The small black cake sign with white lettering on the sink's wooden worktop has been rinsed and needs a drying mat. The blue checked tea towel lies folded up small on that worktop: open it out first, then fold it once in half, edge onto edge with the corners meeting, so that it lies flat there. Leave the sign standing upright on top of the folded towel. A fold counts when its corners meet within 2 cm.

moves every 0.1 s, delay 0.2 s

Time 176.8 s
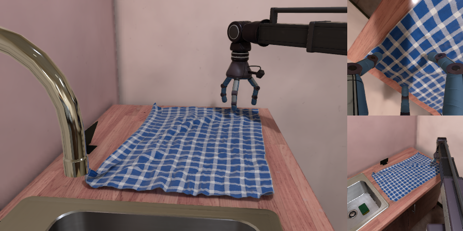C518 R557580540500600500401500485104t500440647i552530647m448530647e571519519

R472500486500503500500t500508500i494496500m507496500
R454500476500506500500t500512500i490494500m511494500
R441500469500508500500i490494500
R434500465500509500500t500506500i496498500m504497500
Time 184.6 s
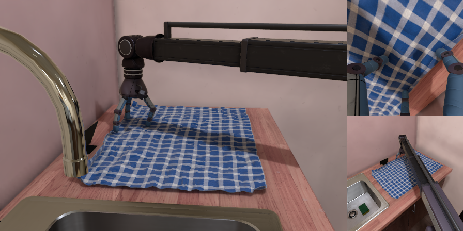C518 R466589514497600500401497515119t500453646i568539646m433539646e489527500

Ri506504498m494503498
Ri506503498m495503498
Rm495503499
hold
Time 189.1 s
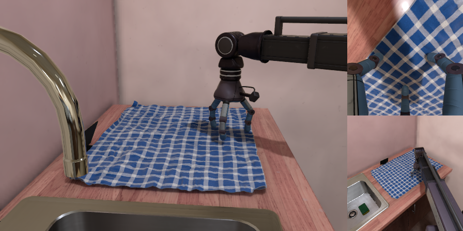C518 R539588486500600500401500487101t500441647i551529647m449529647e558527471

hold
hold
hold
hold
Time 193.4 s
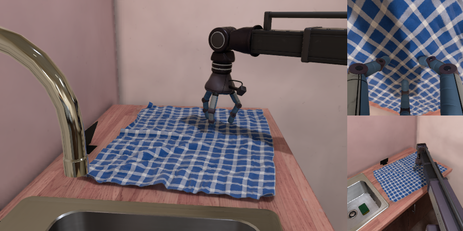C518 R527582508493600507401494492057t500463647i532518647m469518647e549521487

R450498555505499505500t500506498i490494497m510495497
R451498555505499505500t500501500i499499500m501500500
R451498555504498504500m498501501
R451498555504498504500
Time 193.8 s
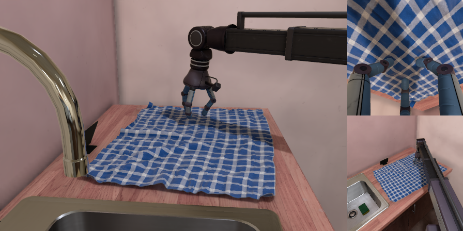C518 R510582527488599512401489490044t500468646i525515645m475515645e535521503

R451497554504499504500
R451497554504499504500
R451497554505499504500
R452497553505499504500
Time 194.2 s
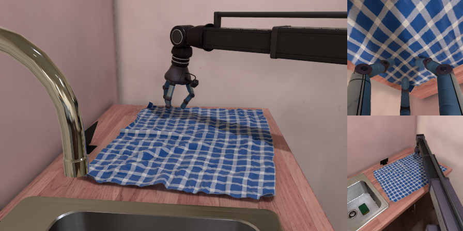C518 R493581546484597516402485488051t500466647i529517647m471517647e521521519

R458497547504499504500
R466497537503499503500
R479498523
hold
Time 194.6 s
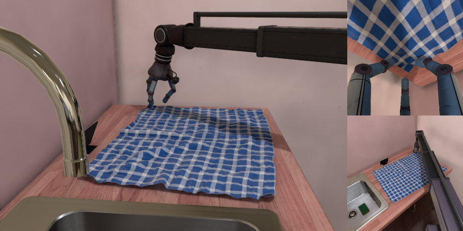C518 R480580562480596520403482486051t500466647i529517647m471517647e509521533

hold
hold
hold
hold
hold
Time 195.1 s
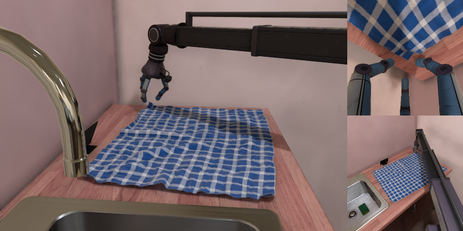C518 R476580566479595521403482485051t500466647i529517647m471517647e507521536

R500501496498500499500
R501503493496500497500
R501504490495500495500
R501504490495501495500
R501502492496501496500
hold
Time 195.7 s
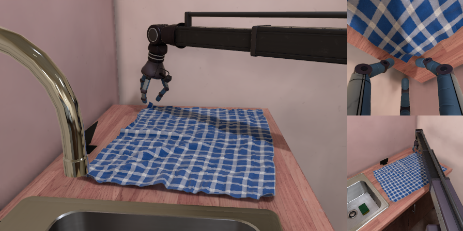C518 R476581563483597516402485486051t500466647i529517647m471517647e505521536

hold
R500500500
hold
hold
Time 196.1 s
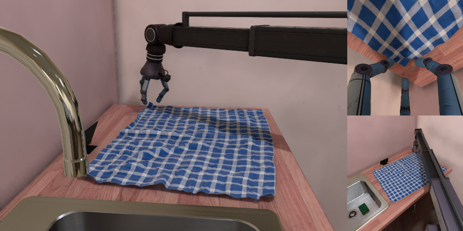C518 R476581562485598514402487487051t500466647i529517647m471517647e504521536

hold
R500501500
R500505500e500506499
R500513500e500513499
R500519500e500519499
R500520500e500520499
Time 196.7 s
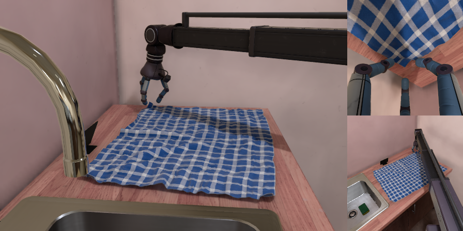C518 R476583562485598514402487487051t500466647i529517647m471517647e504523536

R500514500e500515499
hold
hold
hold
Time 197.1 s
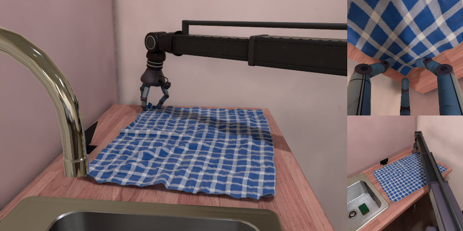C518 R477588562485598514402487487051t500466646i529517647m471517647e504528536

Rt500501500i499499500m501499500
Rt500505500i495497500m505497500
hold
Rt500504500i495497500m505497500
Rt500504500i495497500m505497500
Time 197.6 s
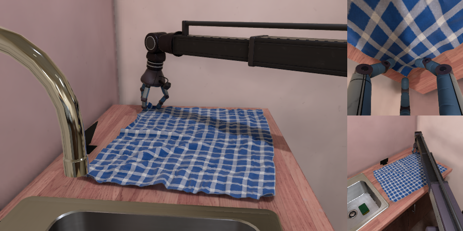C518 R477588562485598514402487487043t500470646i526515647m474515647e504528536

Rt500504500i495497500m505497500
Rt500504500i495497500m505497500
Rt500504500i495497500m505497500
Rt500504500i495497500m505497500
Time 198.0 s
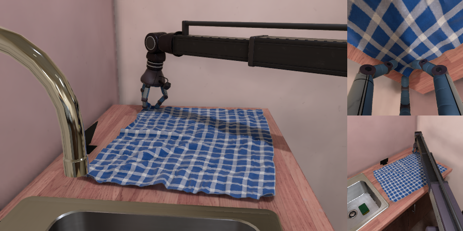C518 R476588562485598514402487487032t500475646i520512647m480512647e504528536

Rt500504500i495497500m505497500
Rt500504500i495497500m505497500
Rt500505500i495497500m505497500
Rt500505500i495497500m505497500
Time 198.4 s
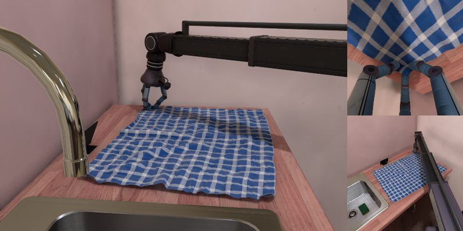C518 R476588562485598514402487487019t500480646i514508647m486508647e504528536

Rt500505500i495497499m505497499
Rt500505500i495497499m505497499
Rt500505500i495497500m505497500
Rt500505500i496498500
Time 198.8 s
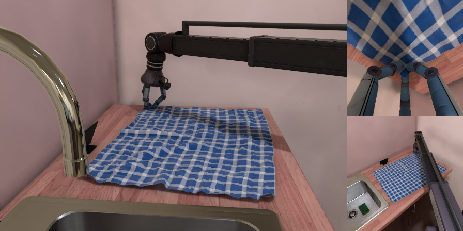C518 R476588562485598514402487487006t500486646i508505646m491505646e504528536

Rt500505500i495498500m505498500
Rt500505500i494497499m506497499
Rt500506500i493497499m507496499
Rt500507499i492496498m503498498
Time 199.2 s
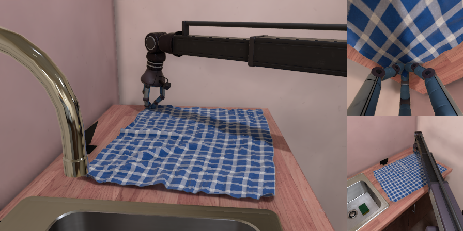C518 R476588562485598514402487487003t500489648i508504648m492504648e504528536

Rt500505498i493497497m507496497
Rt500509495i488493493m513493493
Rt500511494i485491490m518490490
Rt500512494
Ri485492491
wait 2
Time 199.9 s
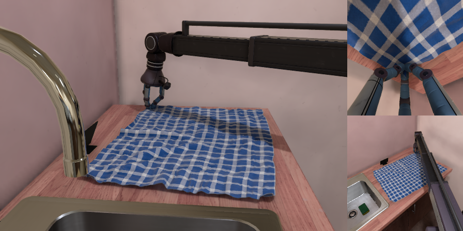C518 R476588562485598514402486487000t500491648i506503649m491504649e504528536

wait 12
R500499500
R500494500e500494499
R500487500e500487499
R500481500e500481499
R500482500e500482499
hold
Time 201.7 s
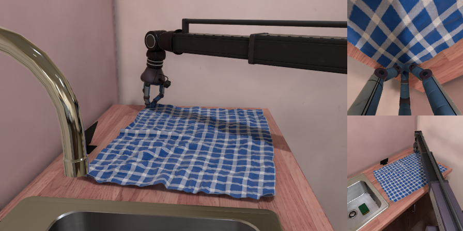C518 R476584562485598514402487487000t500492648i505502648m491504649e504525536

hold
R500499500
hold
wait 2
R502498499503499503500
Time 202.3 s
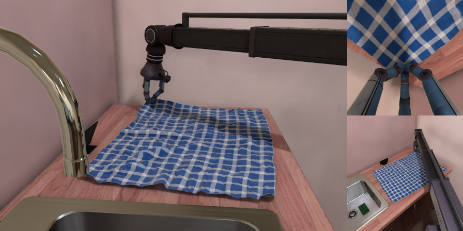C518 R476582562485598514402487487000t500491648i505502648m491504649e504522536

R504495498505498507500
R508491495509496512500
R512487494511495516500
R517483492513493517500
R520480491514493518500
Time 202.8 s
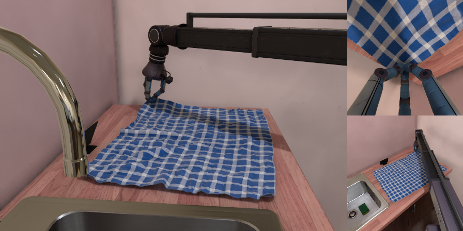C518 R478580561473594522404477482000t500492648i505502648m491504650e513522530

R524477489516492517500
R527474488517492517500
R530471486518492516500
R534469484519492515500
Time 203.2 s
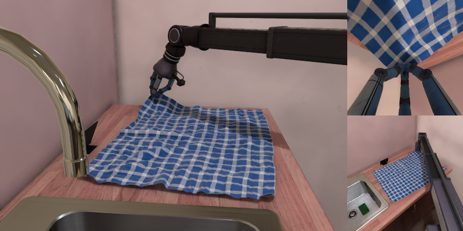C518 R485572558453581534413463468000t500492648i505502648m491504650e531522519

R539469482519492513500
R545471480519491510500
R549479478517491505500
R553487477514490500500
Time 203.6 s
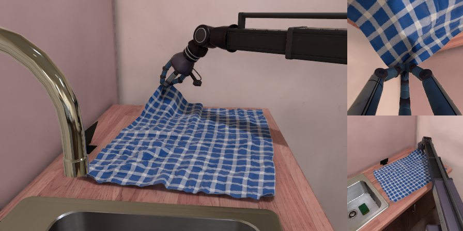C518 R497561552438564545423459451000t500492648i505502648m491504650e552522506

R554494477512491496500
R555498476511491494500
R555501476510491493500
R555503476509491491500
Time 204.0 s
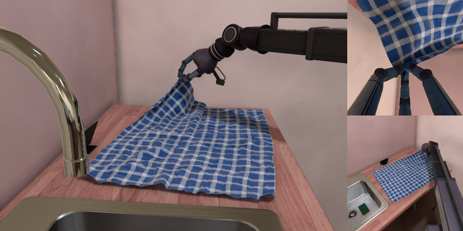C518 R515558544434558547428470437000t500492648i505502648m491504650e572522496

R554509477507491488500
R552516478504491485500
R549523480500491482500
R546528481497491479500
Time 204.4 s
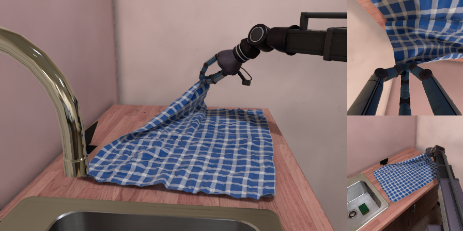C518 R534560536437563545433485428000t500492648i505501648m491504650e587522488

R540530483494491478500
R534530485493492478500
R528528487491493478500
R522525489490494478500
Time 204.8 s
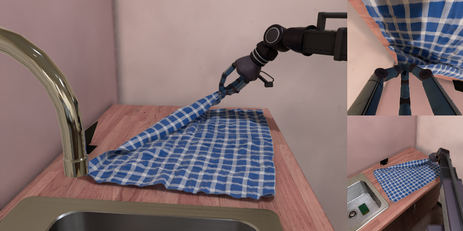C518 R547569530448577537438495422000t500492648i505501648m491505650e593522487

R517522491489495479500
R513519493489495480500
R509515495490496483500
R506511497492497486500
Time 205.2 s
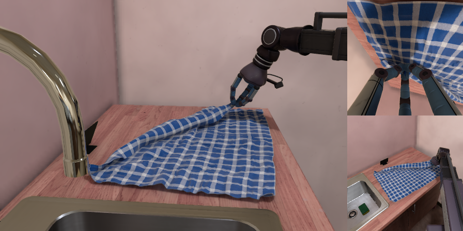C518 R555578526466591524443501418000t500492648i505501648m492505650e589522491

R503506498495499491500
hold
hold
hold
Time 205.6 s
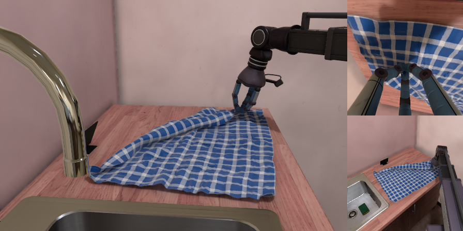C518 R558581524480597515446502416000t500492648i505501648m492505650e584522495

hold
hold
hold
hold
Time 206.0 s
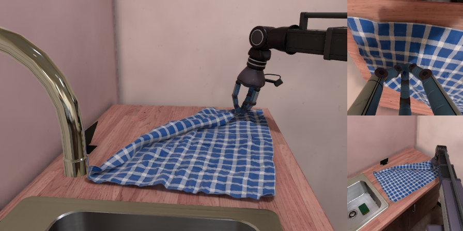C518 R558581524480597514446502416000t500492648i505501648m492505650e584522495

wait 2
R500503500
R500509500e500509501
R500515500e500515501
R500517500e500517501
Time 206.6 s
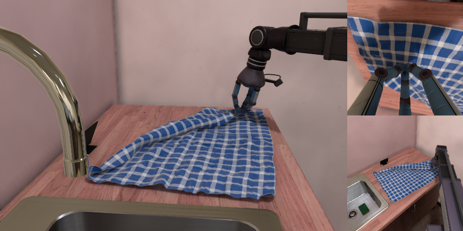C518 R558582524480597514446502416000t500492648i505501648m492505650e584523495

R500513500e500513501
hold
hold
hold
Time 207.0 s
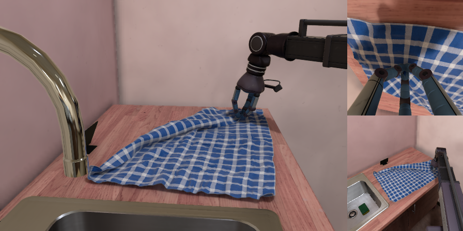C518 R558587524480597514446502416000t500492648i505501648m492505650e584527495

hold
Rt500506496i491496494m512493492
Rt500492499i505505498m498501496
Rt500479500i518512499m485509497
Rt500481499i522515499m482511497
Rt500484500i519512500m482511500
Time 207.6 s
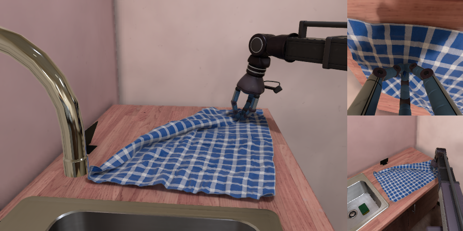C518 R558587524480597514446502416019t500480647i514507647m486508647e584527495

Ri510506500m490506500
Rm496502500
hold
hold
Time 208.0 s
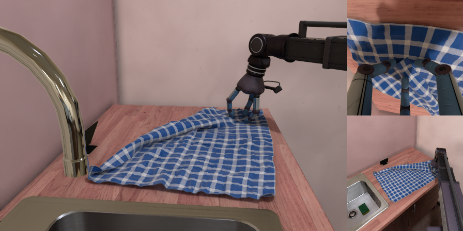C518 R558587524480597514446502416047t500469647i527516647m473516646e584527495

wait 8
R500499500
R500493500e500493501
R500485500e500485501
R500476500e501478500
R500472500e501473500
R500473500e500473500
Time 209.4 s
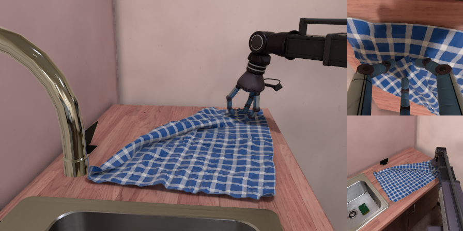C518 R558583524480597514446502416047t500469647i527516647m473516646e584523495

R500480500e500480500
hold
hold
hold
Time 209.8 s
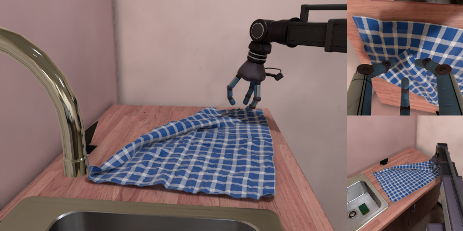C518 R558576524480597514446502416047t500469647i527516647m473516646e584516495

hold
R489500489t500496500i504502500m497502500
R477500478499499499500
R460501462499498498500i503502500
R450502452498498497500
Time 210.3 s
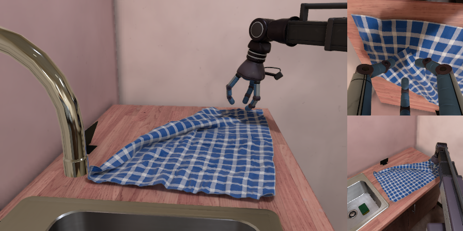C518 R555576522481597514446501416052t500466647i530517647m471517646e581516493

R443502446498498496500
R441502444498498496500
R440501443498497496500
R441501443497498497500
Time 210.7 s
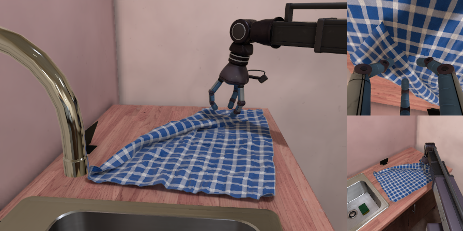C518 R534576502485598512448502414054t500465647i531518647m470517646e564516480

R441501443497498497500
R441501443497498497500
R440501443498497497500
R440501443498497497500
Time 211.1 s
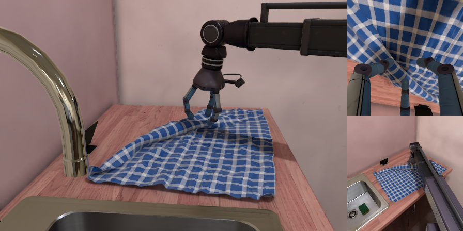C518 R516577486488599509450502413054t500465647i531518647m470517646e544516466

R440501443497497497500
R441501443497498497500
R441501443497498497500
R441501443498498497500
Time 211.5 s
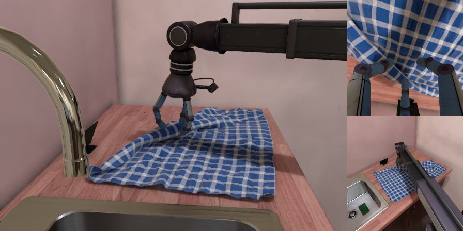C518 R495577466492600506453501412054t500465647i531518647m470517646e523516452

R440501443498498497500
R440501443497498497500
R440501443497498497500
R442500444497497497500
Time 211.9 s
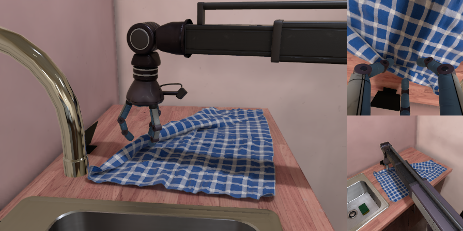C518 R472577445496600503455501411054t500465647i531518647m470517646e501516437

R450500451498498497500
R460500461498498498500
R476500476
R488499489
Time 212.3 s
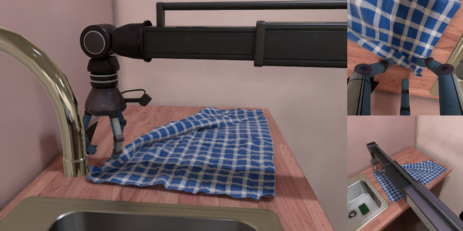C518 R455578429500600500458500409054t500465647i531518647m470517646e481516424

hold
hold
R500500500
hold
hold
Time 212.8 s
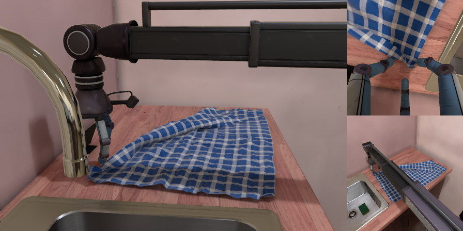C518 R454577427500600500458500409054t500465647i531518647m470517646e478516422

R499500496500493500500t500503500i497498500m502499500
R497500493500487500500t500504499i496497499m504498499
R495500489500482500500t500510497i488493496m512493496
R494500489500481499500t500502500i498499500m501499500
R496500492500486499500t500498501i501501501
hold
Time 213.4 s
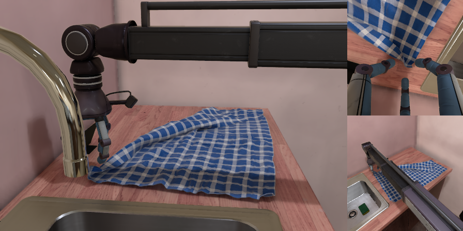C518 R453577425500600500472500404039t500471645i524514645m476514644e477516420

hold
hold
hold
hold
